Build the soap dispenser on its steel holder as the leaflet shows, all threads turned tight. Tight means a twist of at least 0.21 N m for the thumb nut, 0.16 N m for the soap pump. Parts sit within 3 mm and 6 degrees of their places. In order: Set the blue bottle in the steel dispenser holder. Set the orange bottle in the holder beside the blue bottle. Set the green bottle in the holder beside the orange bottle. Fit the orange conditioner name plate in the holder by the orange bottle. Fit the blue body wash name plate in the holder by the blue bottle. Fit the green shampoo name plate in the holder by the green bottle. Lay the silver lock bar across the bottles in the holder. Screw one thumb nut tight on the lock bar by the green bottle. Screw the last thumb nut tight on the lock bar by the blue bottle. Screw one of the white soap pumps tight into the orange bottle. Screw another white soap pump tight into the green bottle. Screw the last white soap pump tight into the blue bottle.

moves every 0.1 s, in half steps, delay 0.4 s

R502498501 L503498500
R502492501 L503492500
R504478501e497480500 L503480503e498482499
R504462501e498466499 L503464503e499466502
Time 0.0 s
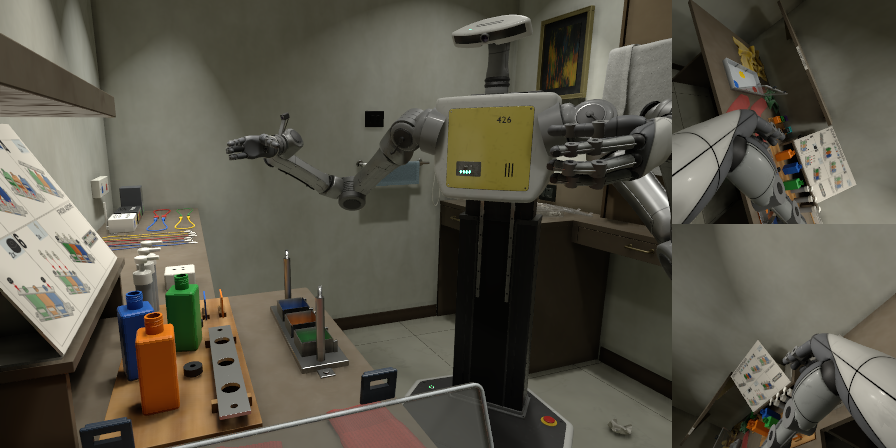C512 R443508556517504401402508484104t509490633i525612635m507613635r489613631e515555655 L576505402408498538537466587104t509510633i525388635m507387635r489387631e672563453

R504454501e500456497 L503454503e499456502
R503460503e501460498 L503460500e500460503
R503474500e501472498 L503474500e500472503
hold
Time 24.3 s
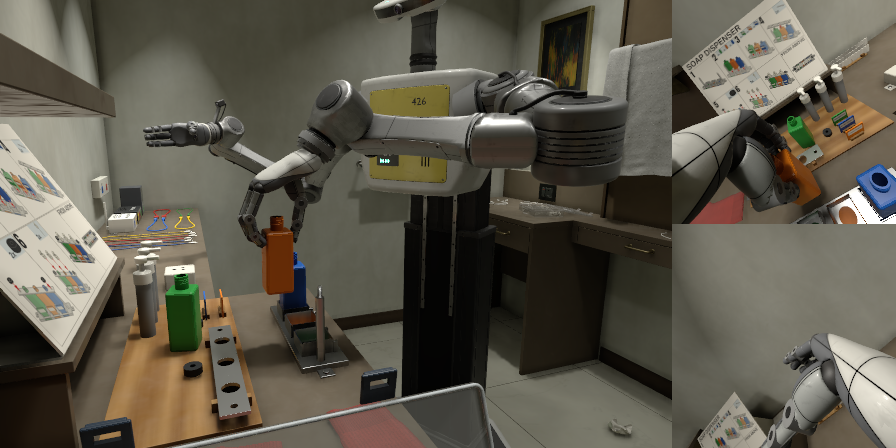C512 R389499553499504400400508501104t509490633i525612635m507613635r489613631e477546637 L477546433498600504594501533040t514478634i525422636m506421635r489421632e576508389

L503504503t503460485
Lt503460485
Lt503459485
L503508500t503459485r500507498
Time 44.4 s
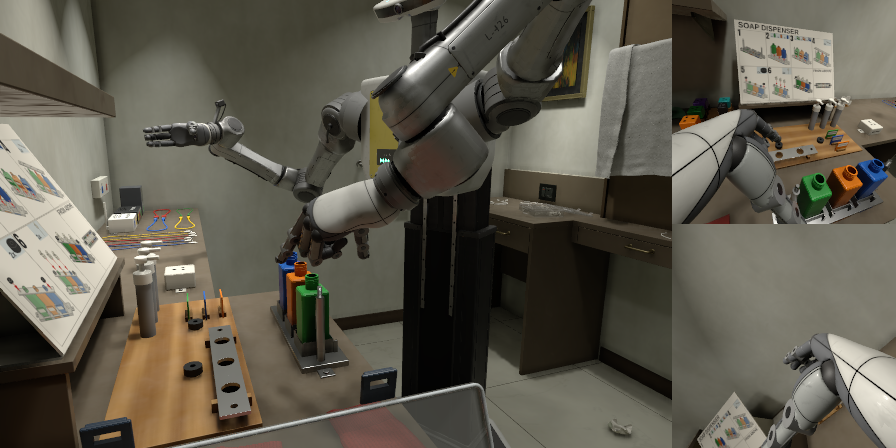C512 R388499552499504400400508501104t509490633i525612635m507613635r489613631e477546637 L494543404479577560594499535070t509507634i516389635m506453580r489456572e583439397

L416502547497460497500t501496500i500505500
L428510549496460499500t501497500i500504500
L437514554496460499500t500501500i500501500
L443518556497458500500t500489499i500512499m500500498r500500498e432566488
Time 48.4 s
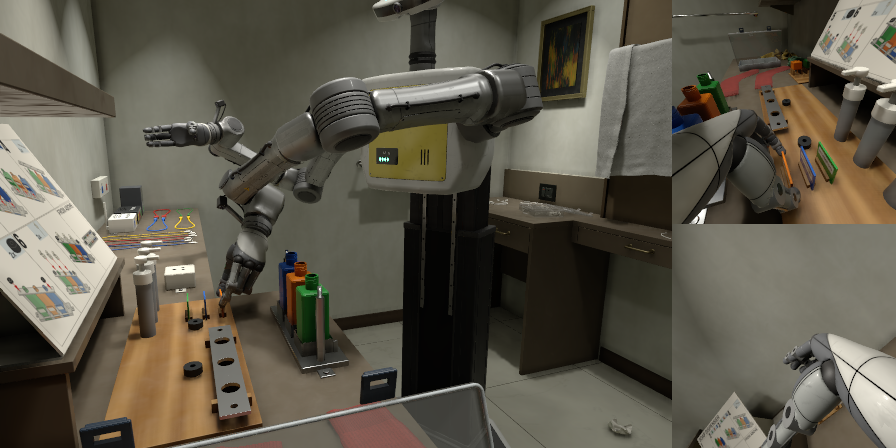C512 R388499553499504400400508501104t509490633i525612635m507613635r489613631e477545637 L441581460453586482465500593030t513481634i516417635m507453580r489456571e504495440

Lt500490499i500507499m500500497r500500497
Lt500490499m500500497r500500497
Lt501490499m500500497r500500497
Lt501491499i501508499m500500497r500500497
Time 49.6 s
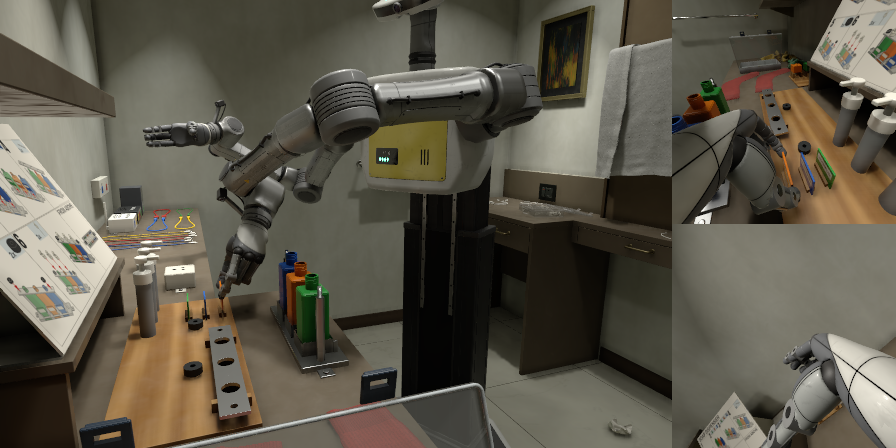C512 R388499553499504400400508501104t509490633i525612635m507613635r489613631e477545637 L442575460453586482465500594029t513482634i516420635m507453570r489455562e504492439

L578430472495500496500e529420472
L584438471494500495500e528408485
L588446469e530394499
L593456466494498498500e531406500
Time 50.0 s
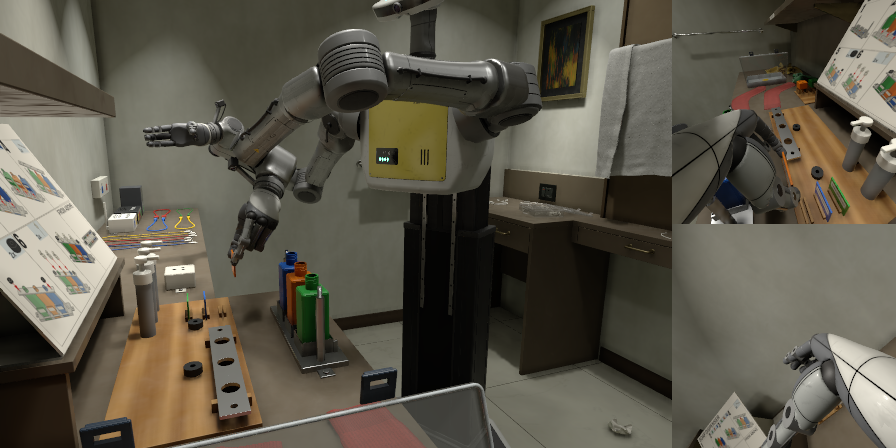C512 R388499553499504400400508501104t509490633i525612635m507613635r489613631e477545637 L451557457453586479465504593030t513482634i516420635m507452568r489453560e507478433

L599466465493498496500e534434487
L599486465494498495500
L593508466495498496500e520482485
L571542474495498496500e494502508
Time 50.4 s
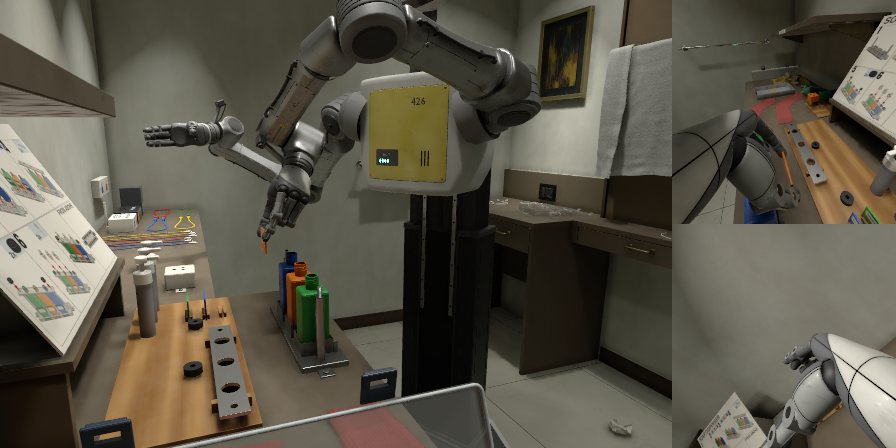C512 R388499553499504400400508501104t509490633i525612635m507613635r489613631e477546637 L468546451454586476465507593030t513482634i516420635m507452568r489453560e514459429

L547570484495498496500e472536515
L522592495
L508596499498500499500
L504586498e478588495
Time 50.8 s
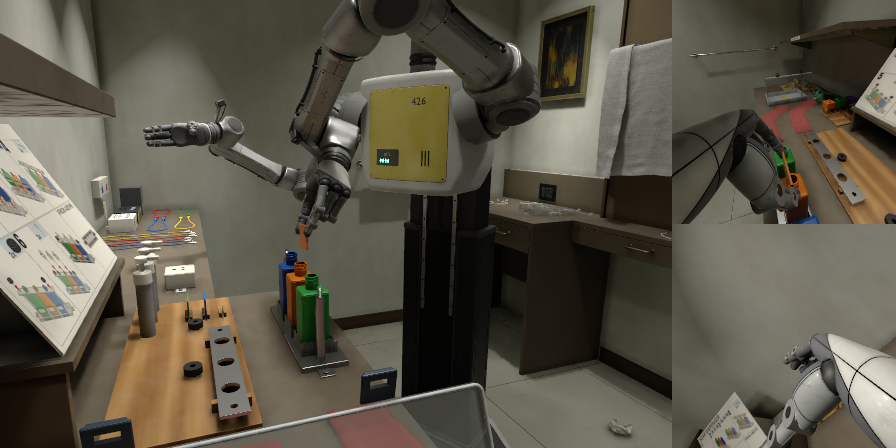C512 R389499552499504400400508501104t509490633i525612635m507613635r489613631e477546637 L488546443456585473465512593030t513482634i516420635m507452568r489453560e520449426

L506564499e489572491
L506536499e494540498
L504512501
hold
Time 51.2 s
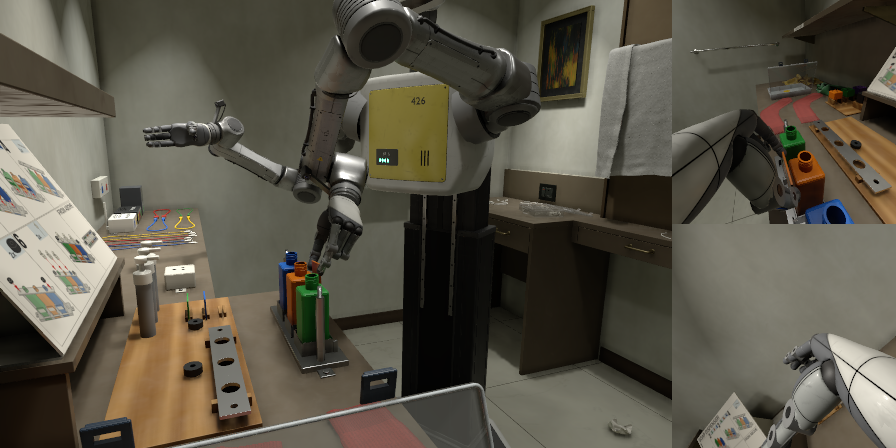C512 R388499553499504400400508501104t509490633i525612635m507613635r489613631e477546637 L490565442457586471465514593030t513482634i516420635m507452568r489453560e513466427

hold
L500510500501498496500
L500520500502496491500
L500522500
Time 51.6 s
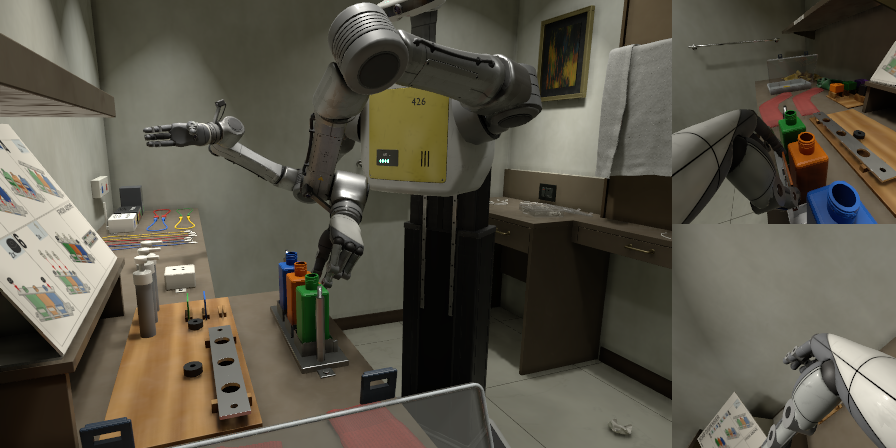C512 R388499553499504400400508501104t509490633i525612635m507613635r489613631e477546637 L491570442457586471465514593030t513482634i516420635m507452568r489453560e513471427

L503516500
L503512500
L502510501
L502508501504500501500
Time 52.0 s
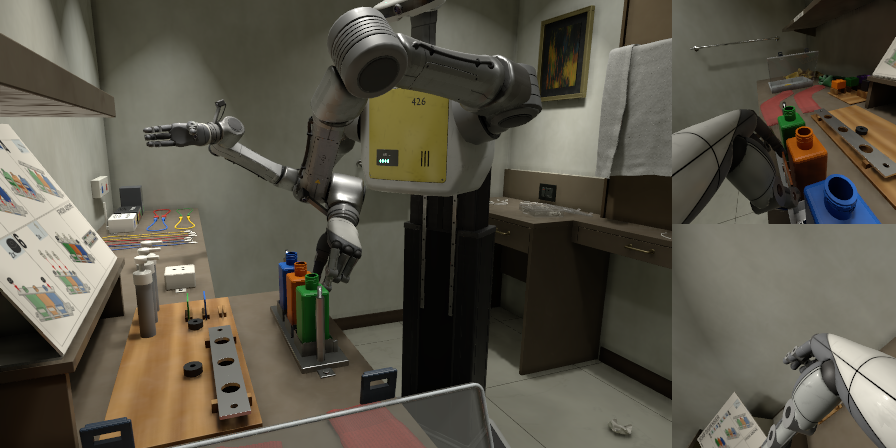C512 R388499552499504400400508501104t509490633i525612635m507613635r489613631e477546637 L490573442461588471464514592030t513482634i516420635m507452568r489453560e512473427

L502504501507500501500
L504502498510500503500
L504504495513500506500
L505504494516500506500
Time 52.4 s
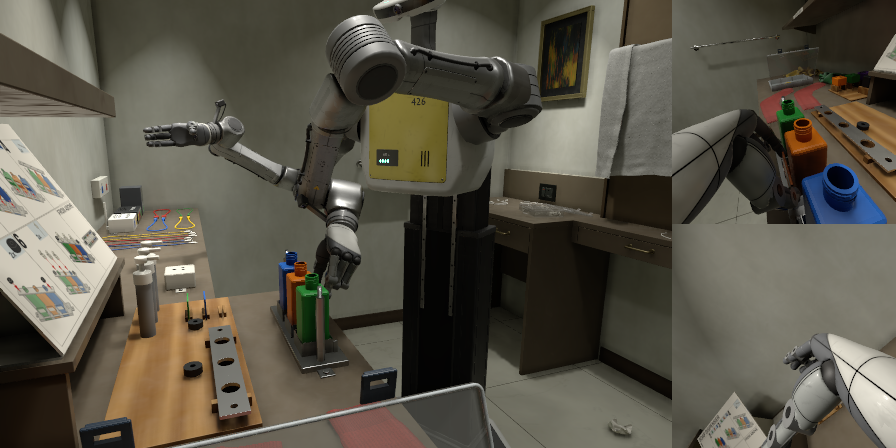C512 R388499553499504400400508501104t509490633i525612635m507613635r489613631e477546637 L490576442461588472464513592030t513482634i516420635m507452568r489453560e512475427

L505504494515502504500
L504506495
L503510497504500501500
L503514500
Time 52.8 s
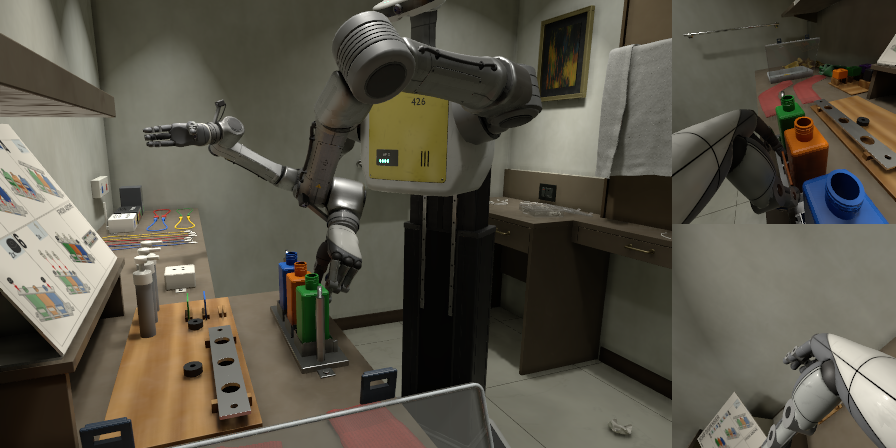C512 R389499552499504400400508501104t509490633i525612635m507613635r489613631e477546637 L490577442459589480463504593029t513482634i516420635m507452568r489453560e516474422

L503516500
hold
L503502500
hold
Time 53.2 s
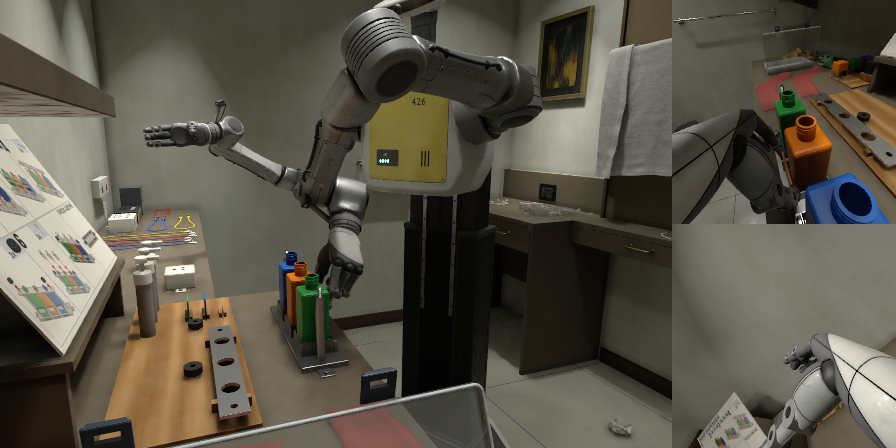C512 R388499553499504400400508501104t509490633i525612635m507613635r489613631e477546637 L491578441458589484464500593029t513482634i516420635m507452568r489453560e518475419

hold
Lt501496500i500504500
Lt500501500i500501500
Li500499500
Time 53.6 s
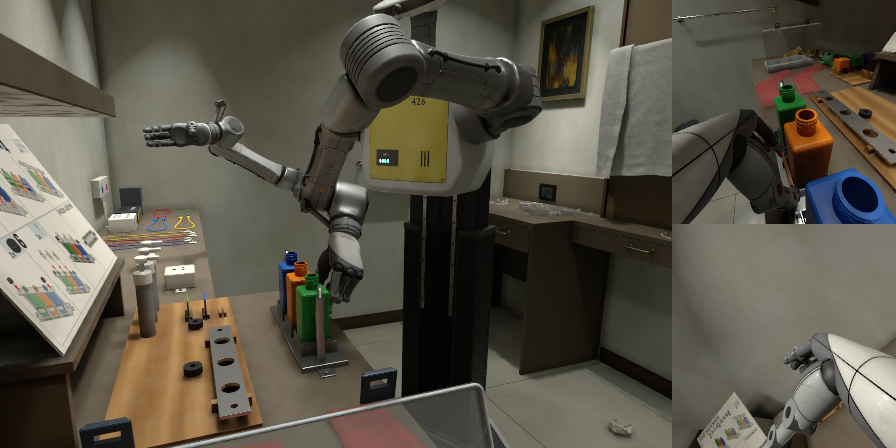C512 R388499553499504400400508501104t509490633i525612635m507613635r489613631e477546637 L491580441458589484464500593029t513482634i516420635m507452568r489453560e517477419

hold
Lt500501500i500499500
Li500499500
Lt499505500i500495500m500500501
Li500494500m500501506r500502505
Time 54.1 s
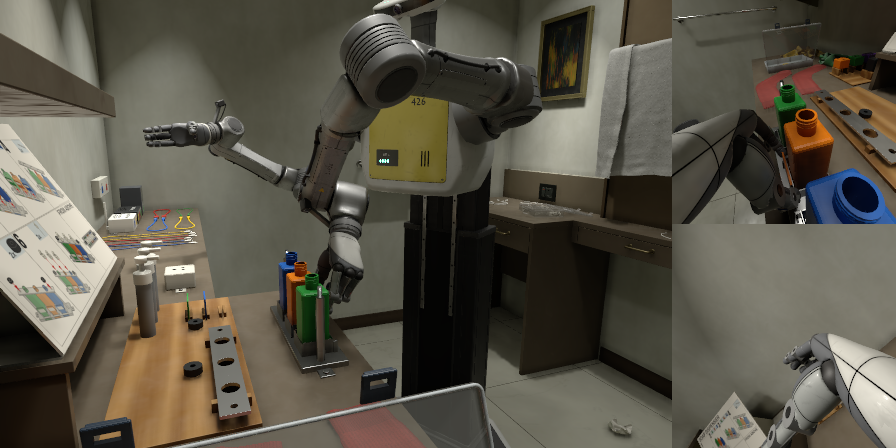C512 R388499553499504400400508501104t509490633i525612635m507613635r489613631e477546637 L491580441458589484464500593032t513483634i516419636m507452568r489453560e517476419

Lt499503500i500495500r500503507
Lt500500501m500500507r500503507
Lt500499500m500500507r500501506
hold
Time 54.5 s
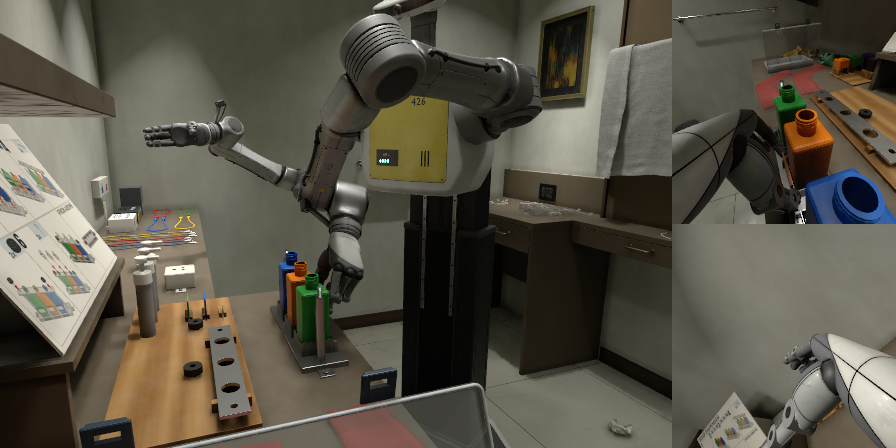C512 R388499553499504400400508501104t509490633i525612635m507613635r489613631e477546637 L491580441458589484464500593034t513485634i516417636m507452568r489453560e517476419

hold
Lm500500501r500500501
Lm500500501
hold
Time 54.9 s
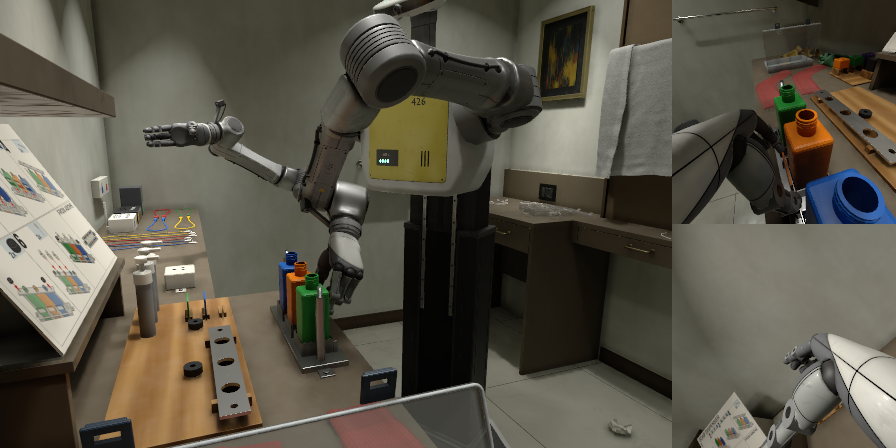C512 R388499553499504400400508501104t509490633i525612635m507613635r489613631e477546637 L491580441458589484464500593039t512487634i516412636m507453577r489457569e517476419

hold
hold
hold
hold
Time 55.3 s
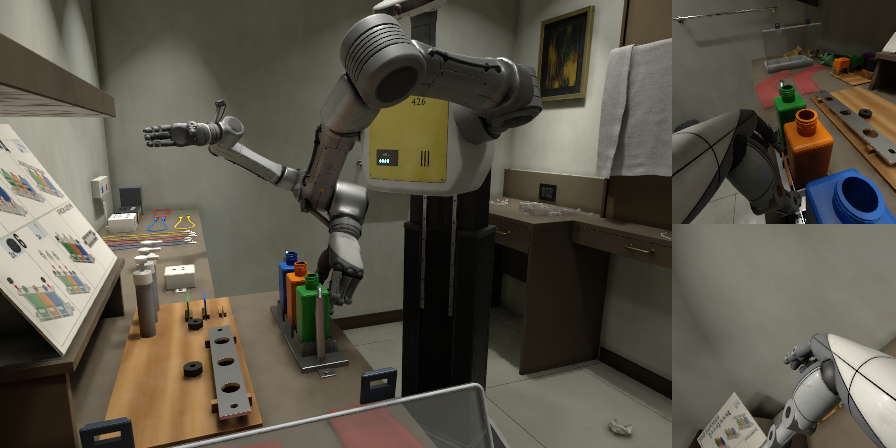C512 R388499553499504400400508501104t509490633i525612635m507613635r489613631e477546637 L491580441458589484464500593038t512487634i516412636m507453580r489457571e517476419

hold
hold
hold
hold
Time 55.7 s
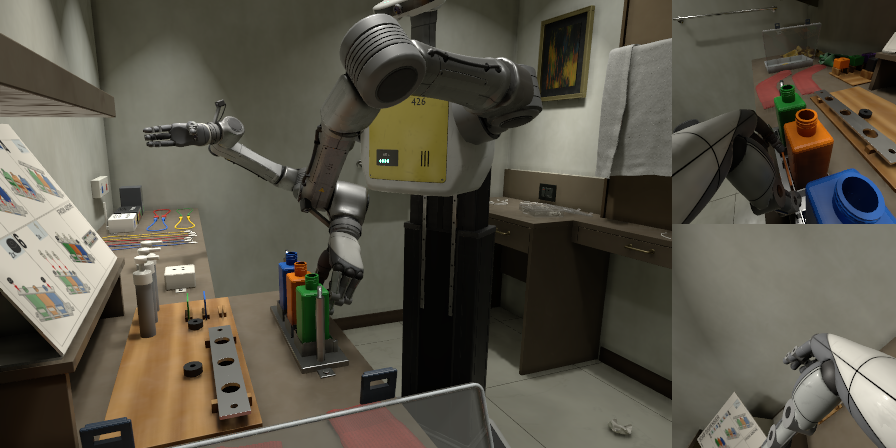C512 R388499553499504400400508501104t509490633i525612635m507613635r489613631e477546637 L491580441458589484464500593038t512487634i516412636m507453580r489457571e517476419

hold
hold
hold
L513474506t500501500i500498500
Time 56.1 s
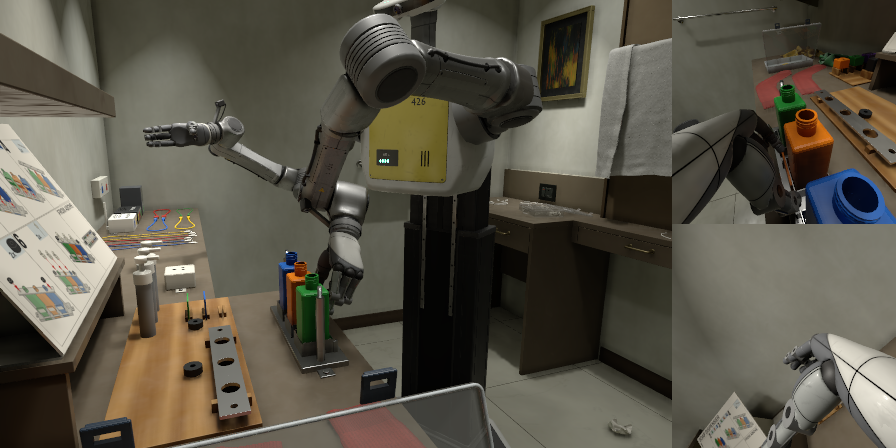C512 R388499553499504400400508501104t509490633i525612635m507613635r489613631e477546637 L491580441458589484464500593038t512487634i516412636m507453580r489457571e517476419

L525448510499500502500
L527422520497500503500i500499500
L518412531498500506500
L494410545496500507500
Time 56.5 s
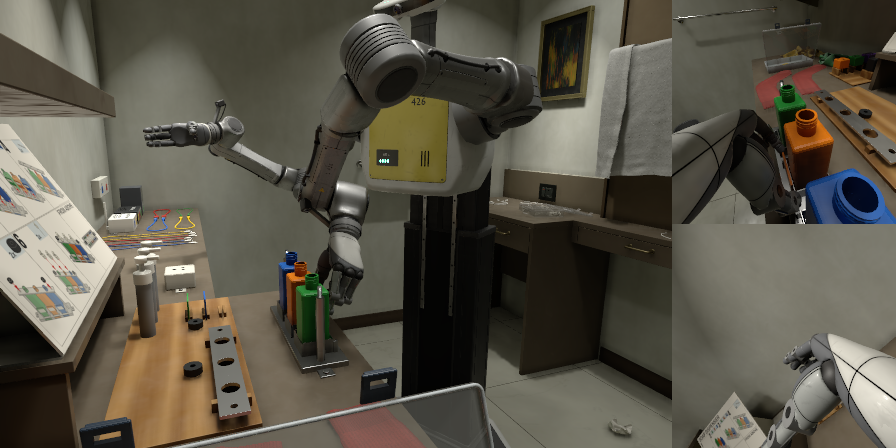C512 R388499553499504400400508501104t509490633i525612635m507613635r489613631e477546637 L491580441458589484464500593038t512487634i516412636m507453580r489457571e517476419

L468420551495500509500
L444436555497500510500
L428452555498500509500
L417468550498500509500
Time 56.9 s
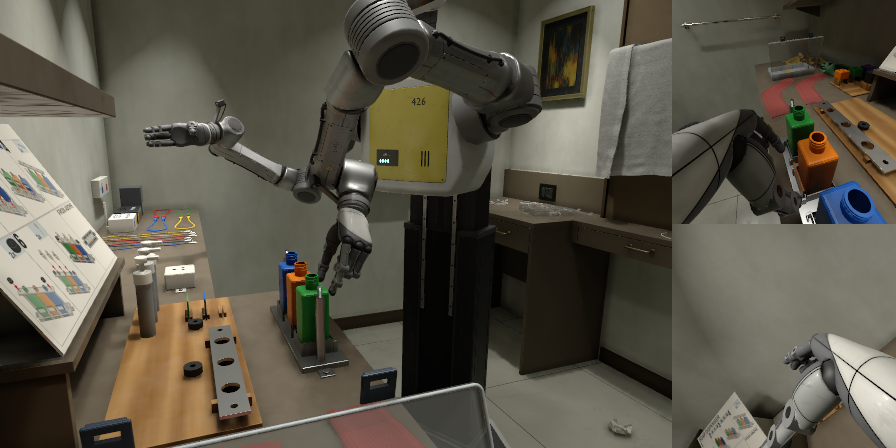C512 R389499553499504400400508501104t509490633i525612635m507613635r489613631e477546637 L495564446455588483464500593039t512487634i516410636m507453580r489457571e518464422

L409484544497500510500
L405504536497502510500
L404520527497502510500
L409538515497502510500
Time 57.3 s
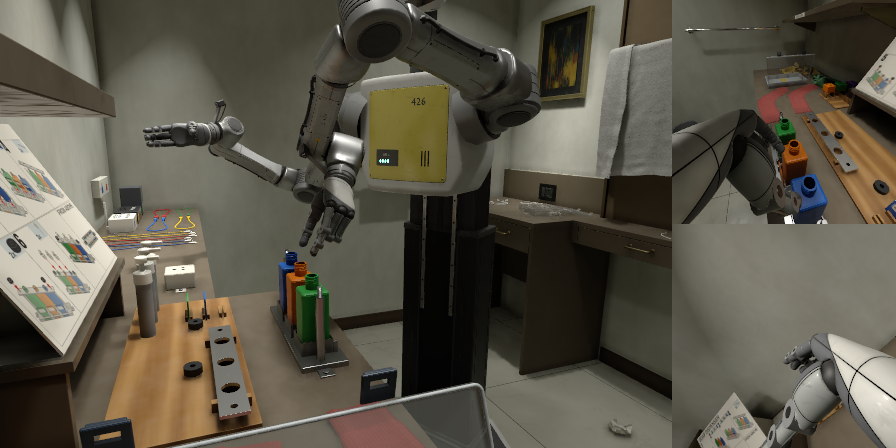C512 R388499553499504400400508501104t509490633i525612635m507613635r489613631e476546637 L484553456450585481464500593039t512487634i516410636m507453580r489457571e514459429

L414554504497502510500
L423566493498502509500
L432570485498502509500e482572519
L447564482e494586495
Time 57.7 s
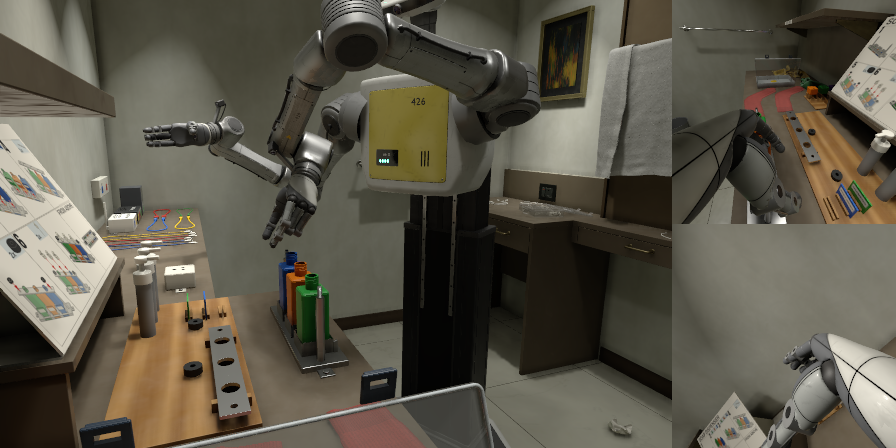C512 R388499553499504400400508501104t509490633i525612635m507613635r489613631e477546637 L464552463446581478464501593039t512487634i516410636m507453580r489457571e507461439

L463552485e503586481
L482530490500500503500e504558485
hold
L503500500
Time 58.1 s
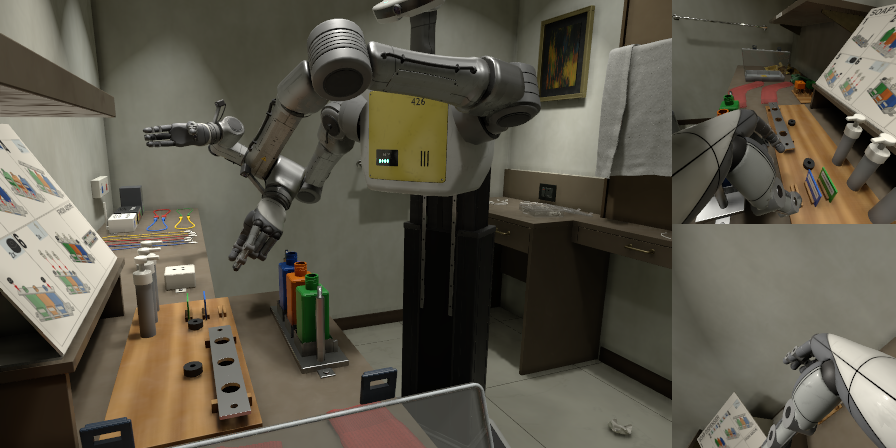C512 R388499553499504400400508501104t509490633i525612635m507613635r489613631e476546637 L445567462441577477464501593039t512487634i516410636m507453580r489457571e502478445

hold
hold
hold
L503500500
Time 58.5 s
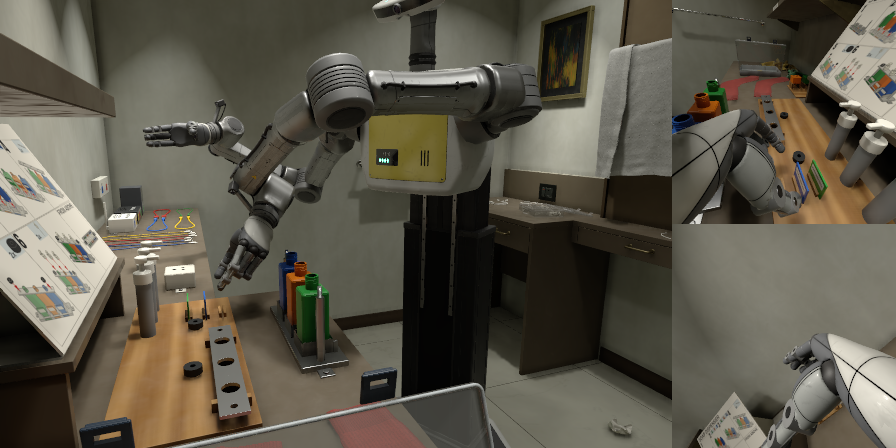C512 R388499552499504400400508501104t509490633i525612635m507613635r489613631e477546637 L441572460440577477464500593039t512487634i516410636m507453580r489457571e502485443

L503500500
L503500500
hold
hold
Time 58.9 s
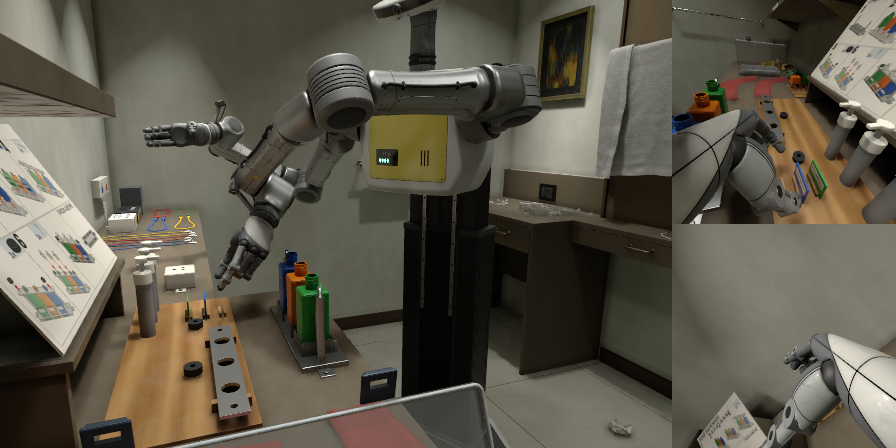C512 R388499552499504400400508501104t509490633i525612635m507613635r489613631e477546637 L441572460440577477464500593039t512487634i516410636m507453580r489457571e502485442

hold
L487518494e503532497
L472536490e509564489
L467544486500502500500e509580495
L472536487e508566499
L486522491
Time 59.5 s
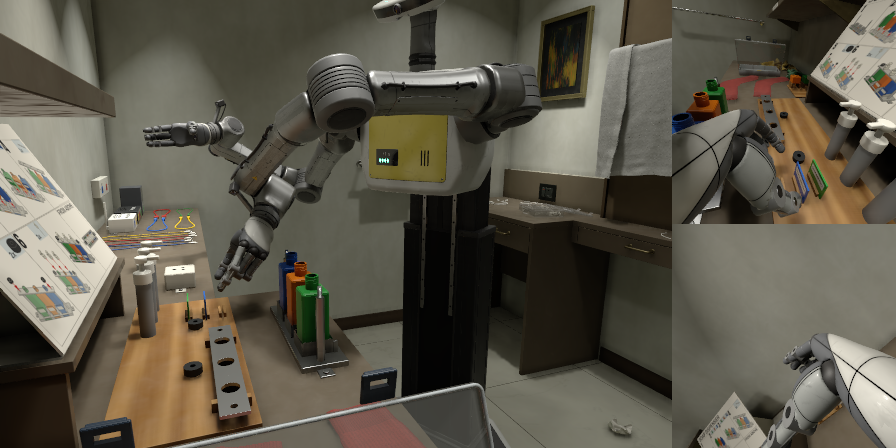C512 R388499553499504400400508501104t509490633i525612635m507613635r489613631e477546637 L441572460440577477464500593039t512487634i516410636m507453580r489457571e502486442

hold
hold
hold
L500498500i500502500e502512501
